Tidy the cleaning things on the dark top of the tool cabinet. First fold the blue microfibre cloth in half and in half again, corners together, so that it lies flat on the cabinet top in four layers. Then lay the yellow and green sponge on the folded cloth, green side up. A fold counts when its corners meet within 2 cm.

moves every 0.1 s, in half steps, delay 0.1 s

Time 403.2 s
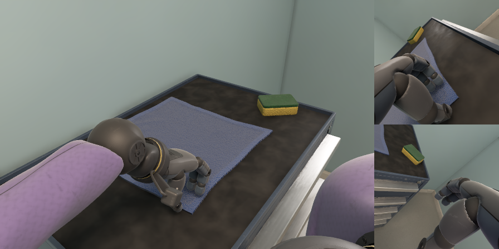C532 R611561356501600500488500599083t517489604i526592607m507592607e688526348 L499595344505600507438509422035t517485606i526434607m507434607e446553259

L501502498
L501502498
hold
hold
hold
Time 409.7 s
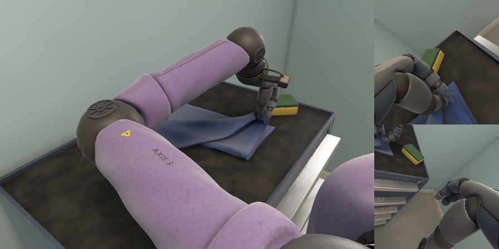C532 R611562357501600500488500599083t517489604i526592607m507592607e688526348 L543586400500600499443499418000t516472606i526457607m507456607e474555333

L501534498
L500522497
hold
hold
hold
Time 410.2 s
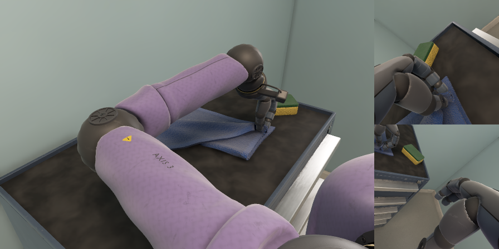C532 R611561357501600500488500599083t517489604i526592607m507592607e688526348 L543593400500600500443500418000t516472606i526457607m507456607e474558333

L500474497
L501452498
L506444505
L509454511
L508492509
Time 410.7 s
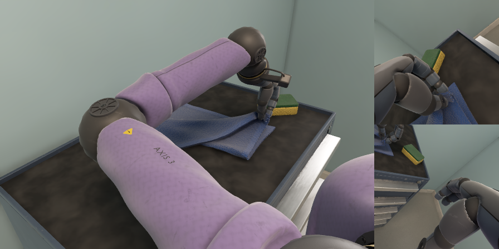C532 R611561356501600500488500599083t517489604i526592607m507592607e688526348 L544584401500600500443500418000t516472606i526457607m507456607e475555334

L506532505
L503548500
L500544497
L500524497
L500506497
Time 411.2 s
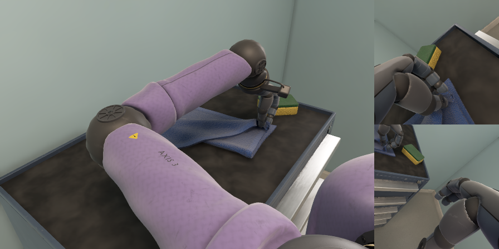C532 R611561357501600500488500599083t517489604i526592607m507592607e688526348 L545593403500600499443499418000t516472606i526457607m507456607e477558335

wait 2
Li500509495
Lt501490497i500501498m500498499
Lt501505499i500487500m500485500
Lt501515499i500479500m500482500
Lt500518500i500478500m500479500
Lt500513500
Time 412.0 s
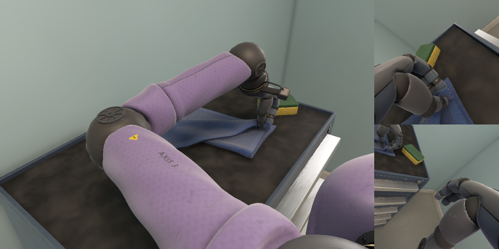C532 R611561357501600500488500599083t517489604i526592607m507592607e688526348 L545593403500600500443500418022t517479606i526442607m507442607e476558335

Li500493500
Li500498500
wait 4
Lt500499500
hold
L500496497
L501478498e503486503
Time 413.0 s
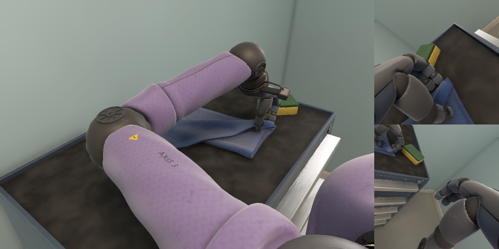C532 R611561357501600500488500599083t517489604i526592607m507592607e688526348 L545593403500600500443500418040t517488606i526432607m507432607e476558335

L498458499e503476503
L481440497e495472496
L458436490503498500500
L428452480504496498500
L404478470503496497500
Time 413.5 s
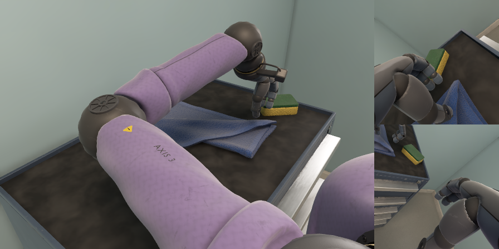C532 R611561357501600500488500599083t517489604i526592607m507592607e688526348 L539580402500600501444501417040t517487606i526432607m507432607e471552330

L394490470503496497500
L394494470503496500500
L396498468503494500500e449502430
L397502469503494497500
L397504469503496497500
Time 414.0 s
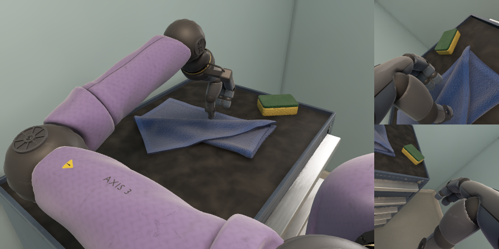C532 R611561357501600500488500599083t517489604i526592607m507592607e689526348 L510579394502600504448505415040t517487606i526432607m507432607e456554311

L397508469504496498500
L396510471503494500500
L399510471503494500500
L413510472501496498500
L432508478501498498500
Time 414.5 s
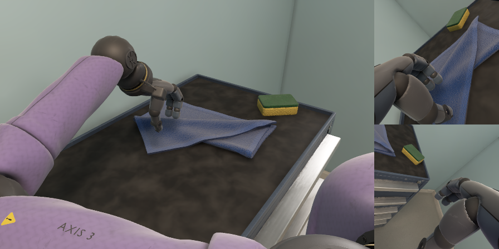C532 R611561356501600500488500599083t517489604i526592607m507592607e689526348 L482582386504600507452508413040t517487606i526432607m507432607e448556294

L462504489
L488500495
hold
hold
hold
hold
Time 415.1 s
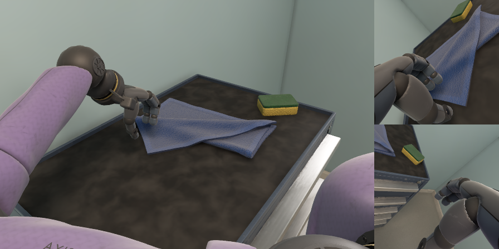C532 R611561357501600500488500599083t517489604i526592607m507592607e688526348 L475583385504600508453509412040t517487606i526432607m507432607e448557291

hold
L504496498
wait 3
L507506501
L513522503
L518536507
L518540507
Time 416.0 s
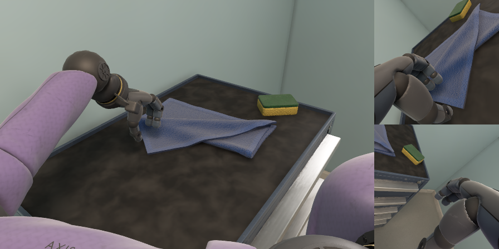C532 R611561356501600500488500599083t517489604i526592607m507592607e688526348 L477588386504600508453509412040t517487606i526432607m507432607e448558292

L516536506
L511530502
L507522501
L504516498
L501508498
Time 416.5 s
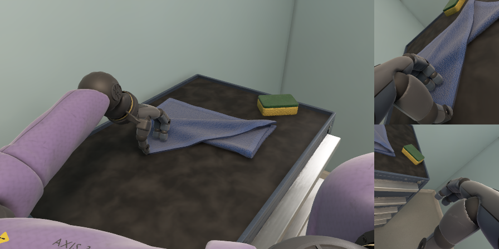C532 R611561357501600500488500599083t517489604i526592607m507592607e688526348 L480596387504600508453509412040t517487606i526432607m507432607e448560293

L501504498
L501504498
L501504498
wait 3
Lt500501500
hold
hold
L501502498t500495500i500505500m500505500
L503502500
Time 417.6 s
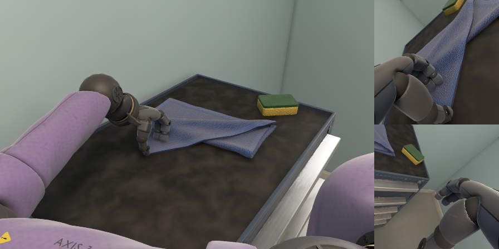C532 R611561356501600500488500599083t517489604i526592607m507592607e689526348 L480596387504600507453508412040t517488605i526433607m507433607e448560293

L505502504i500505500m500505500
L506502505t500496500i500505500m500505500
L505502504t500496500i500505500m500505500
L505500504i500505500m500505500
L505500504t500496500i500505500m500505500
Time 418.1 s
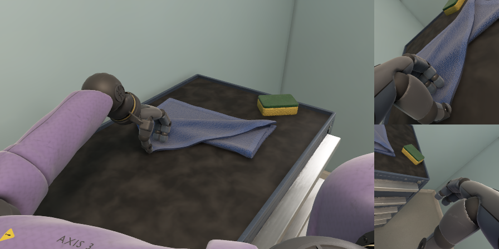C532 R611561356501600500488500599083t517489604i526592607m507592607e688526348 L481596389504600508453509412026t517482605i526441607m507441607e449561295

L505502504t500496500i500505500m500505500
L505502504t500496500i500505500m500505500
L505500504t500496500i500506500m500506500
L505500504t500496500i500505500m500505500
L505502504t500496500i500506500m500506500
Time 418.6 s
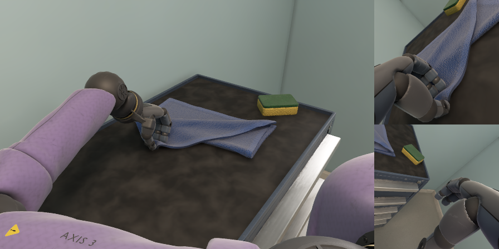C532 R611561356501600500488500599083t517489604i526592607m507592607e688526348 L481596390504600508453509412014t517478605i526448607m507448607e449561296

L505502504t500496500i500506500m500506500
L505500504t500495500i500505500m500505500
L503502503t500495500i500506500m500506500
L503502503t500495500i500506500m500506500
L503502503t500494500
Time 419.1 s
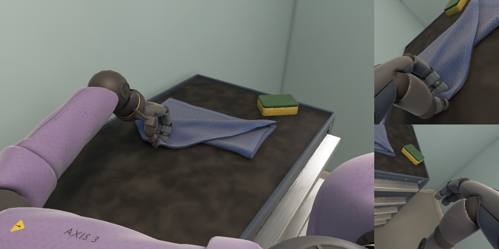C532 R611561356501600500488500599083t517489604i526592607m507592607e688526348 L482596392504600508453509412003t517474606i526455607m507455607e450561298

Lt501494499i500504498m500503499
Lt501487496i500507496m500505497
L501504498500500500500t502482494i500511494m500507496
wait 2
L502474510500488500500
L503448524502478501500
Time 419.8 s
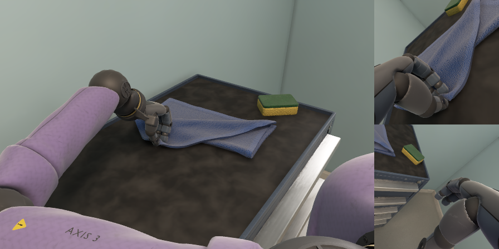C532 R611561356501600500488500599083t517489604i526592607m507592607e688526348 L482596392504600508454509412001t516473606i526457607m507457607e450561299

L507422538503470500500
L508412546503466500500
L509414558503464500500
L508430570504462501500
L509462584504462501500t502483495
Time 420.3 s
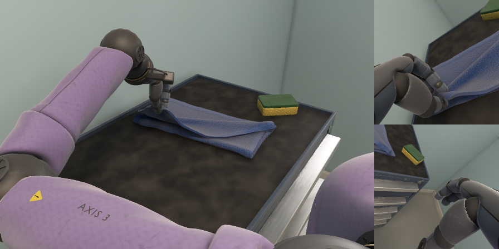C532 R611561356501600500488500599083t517489604i526592607m507592607e688526348 L484576406502599511482511402001t516473606i526457607m507457607e457555313

L510494593503462500500e559484582
L507524593503464500500e562496575
L503538585504464501500e563504568
L502544568503470503500
L502536549503478503500
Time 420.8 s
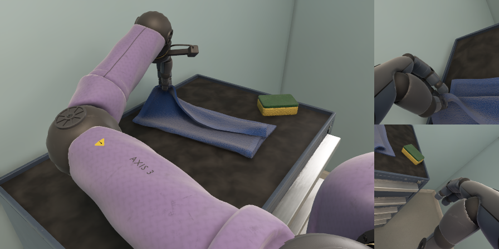C532 R611562357501600500488500599083t517489604i526592607m507592607e688526348 L485578428499599513513513402001t515473606i526457607m507457607e469553328

L500522524502488501500
hold
L500498497503498500500
hold
hold
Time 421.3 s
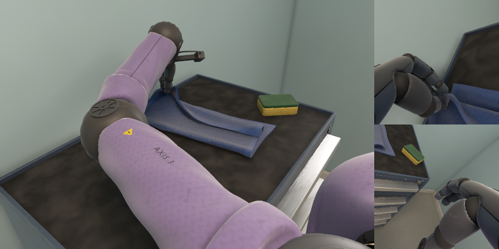C532 R611561356501600500488500599083t517489604i526592607m507592607e688526348 L485583435497599514524514404001t515473606i526457607m507457607e476555334

hold
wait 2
L498498496
hold
hold
L500496497
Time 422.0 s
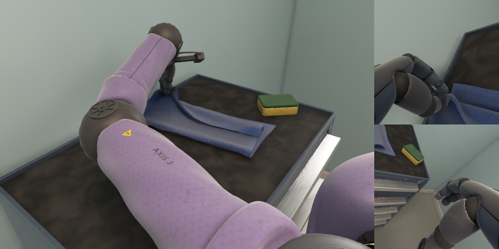C532 R611561357501600500488500599083t517489604i526592607m507592607e688526348 L485584435497599514524514404001t515473606i526457607m507457607e475555334

hold
L503494505
L508492518499500502500
L513496525
L513508525
L507520517
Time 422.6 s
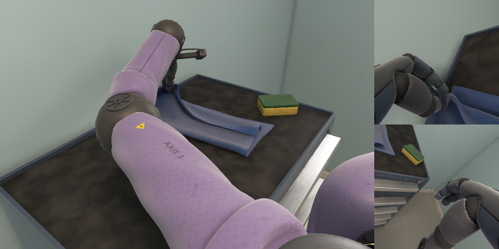C532 R611561357501600500488500599083t517489604i526592607m507592607e688526348 L487584440496599513524514404001t515473606i526457607m507457607e482554338

L503530505
L501532498
L501530496
L501522496
hold
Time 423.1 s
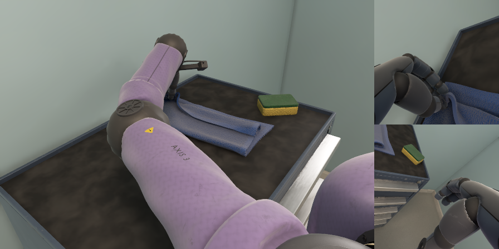C532 R611561357501600500488500599083t517489604i526592607m507592607e688526348 L487592441496599513524514404001t515473606i526457607m507457607e483558339

hold
hold
L500498497t503486496i500508496m500504498
L500498497500502500500t502498499i500494499m500492500
Lt502511500i500479500m500481500
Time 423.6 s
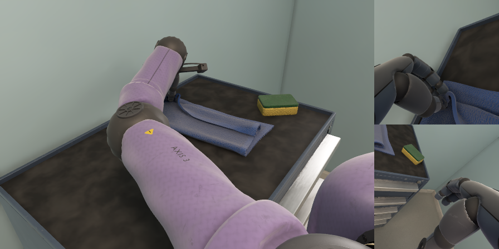C532 R611561357501600500488500599083t517489604i526592607m507592607e688526348 L487593441496599513523514404002t516473606i526455607m507455607e483559339

Lt501516499i500476499m500478499
Lt500517500i500480499
Lt500509500i500490499m500490499
hold
hold
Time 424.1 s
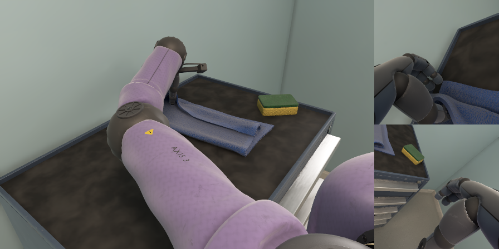C532 R611561357501600500488500599083t517489604i526592607m507592607e688526348 L487593441496599513523514404042t516489606i526431606m507431606e483559339

hold
hold
hold
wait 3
L501488496
L500472497
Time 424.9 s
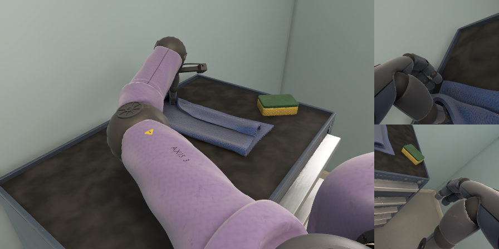C532 R611561357501600500488500599083t517489604i526592607m507592607e688526348 L487593441496599513523514404043t517489606i526430606m507430606e483558339

L504452493500498500500
L513438482498494499500
L524446463498486499500
L538470443497476497500e473484482
L544492430495470496500e473490482
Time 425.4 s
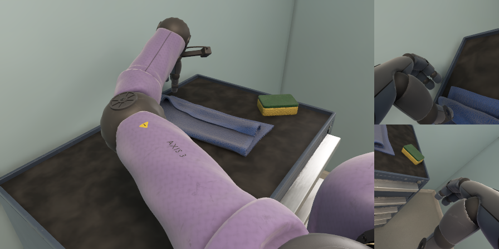C532 R611561357501600500488500599083t517489604i526592607m507592607e688526348 L490581436496599512530513406043t517489606i526430606m507430606e478553336

L547498427495468496500e481496486
L548500425495466496500e488498490
L550502427494466495500
L548500425494466495500
L550502427494466495500
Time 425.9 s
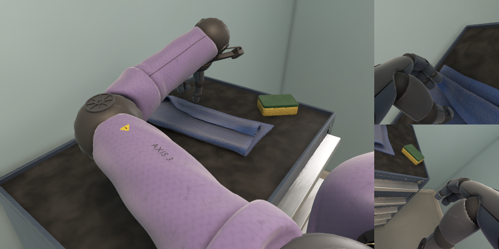C532 R611561357501600500488500599083t517489604i526592607m507592607e688526348 L502581419497600507555508417043t517489606i526430606m507430606e474552333

L549500428494468495500
L550500427494468495500e514496512
L547512433493470496500e515486510
L544532446494476498500e516484512
L534544466497484497500e515488510
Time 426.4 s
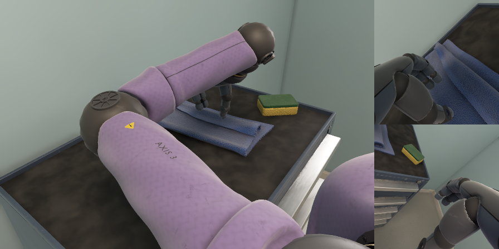C532 R611561357501600500488500599083t517489604i526592607m507592607e688526348 L516584398500600501579501439043t517489606i526430606m507430606e477551335

L518552489498492499500e513494509
L513538509e516498512
L519516524e530498520
L525500535e537500524
L530494539
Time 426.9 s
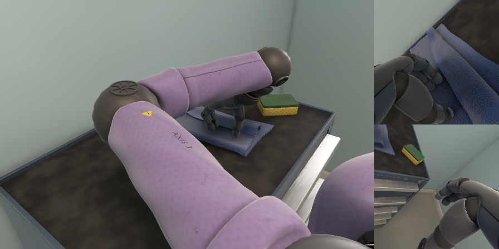C532 R611561357501600500488500599083t517489604i526592607m507592607e688526348 L522594399500600500582500443043t517489606i526430606m507430606e483549339

L530494539
L529492540
L527486539
L527476536
L524466531
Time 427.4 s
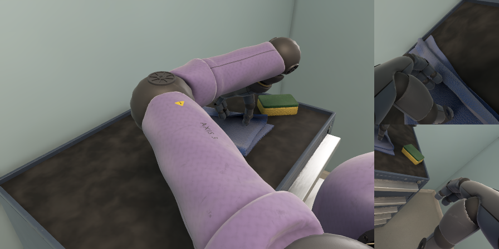C532 R611561357501600500488500599083t517489604i526592607m507592607e688526348 L529592409500600499582499443043t517489606i526430606m507430606e493549344

L519460527
L514464502
L510478464500500497500
L506488431498500496500e463482484
L505490415498500496500e457460476
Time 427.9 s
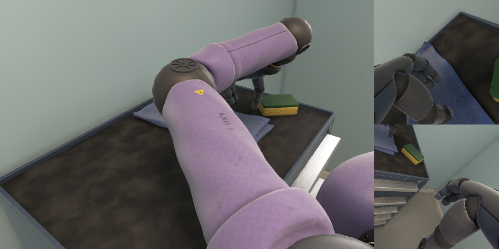C532 R611562357501600500488500599083t517489604i526592607m507592607e688526348 L534584410502600499582498443043t517489606i526430606m507430606e495544344

L505488415497500497500e463448473
L504490425495500496500e476448476
L503494447e487462484
L500496476
hold
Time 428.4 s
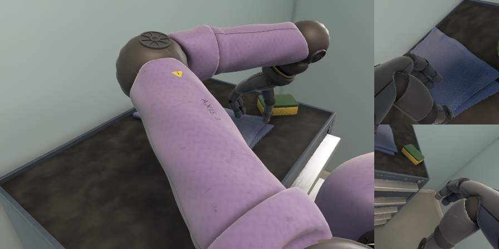C532 R611562356501600500488500599083t517489604i526592607m507592607e688526348 L535582392504600498582495443043t517489606i526430606m507430606e489534339

hold
hold
L505512507503500503500t500497500i500501500m500501500
L508530518505500507500t500492499i500504500m500502500
L507542522505500507500t500497500i500501500m500501500
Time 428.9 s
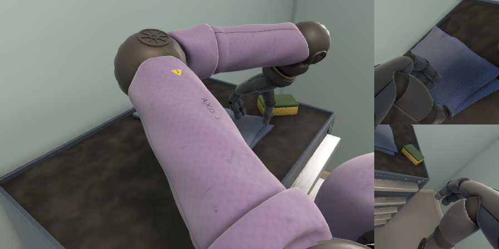C532 R611561356501600500488500599083t517489604i526592607m507592607e688526348 L536585393503600498582497443042t517488606i526431606m507431606e491535340

L506542518505500507500t500493499i500504499m500502500
L502538510t500499500i500502500
L500528503t500494499i500505499m500503500
L500516497t501500500i500501500m500501500
Lt500503500i500501500m500501500
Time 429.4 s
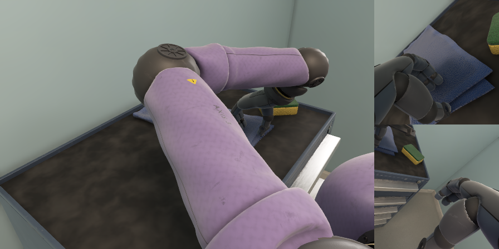C532 R611561357501600500488500599083t517489604i526592607m507592607e688526348 L537595397499600501582501443032t517482605i526434606m507434606e493540343

L500498497
hold
hold
L500498497502502504500
L501500498505502507500
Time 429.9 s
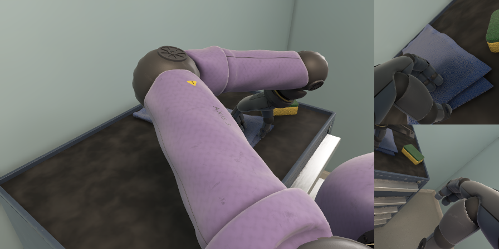C532 R611561357501600500488500599083t517489604i526592607m507592607e688526348 L537595397498600501582502443034t517485605i526435606m507435606e494540343

hold
L500498497502500501500
hold
hold
L498498499t500496500i500505500m500505500
L494498500
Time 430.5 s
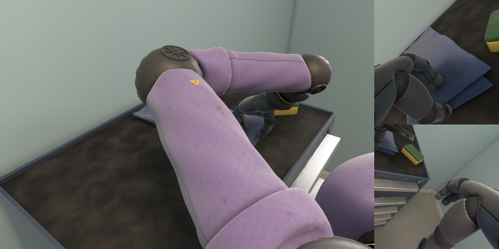C532 R611561357501600500488500599083t517489604i526592607m507592607e688526348 L537596397496600503582505442034t517485605i526435606m507435606e494540343

L493498502t500496500
L494498500t500496500i500505500m500505500
L494498500i500504500m500504500
L493498502t500497500i500504500m500504500
Lt500496500i500505500m500505500
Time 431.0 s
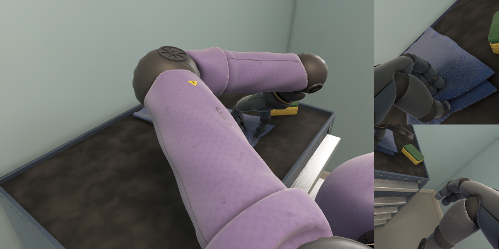C532 R611561357501600500488500599083t517489604i526592607m507592607e688526348 L535596398496600503582505442020t517479605i526443606m507443606e493540343

L496498502t500496500
L493498502t500496500i500504500m500504500
L493498502t500496500i500505500m500505500
L494498500t500496500
L496498502t500496500i500504500m500504500
